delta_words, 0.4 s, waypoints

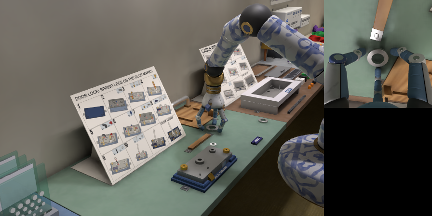R 194 591 1308, 0 100 1, -64 0 77, 64, tips 0 -39 147, 35 20 146, -35 20 147. Base. Camera 1426, -1 36 93, 100 2 0

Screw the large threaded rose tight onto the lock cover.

R right 0 close 16t500508500i493496500m508495500 B500500500
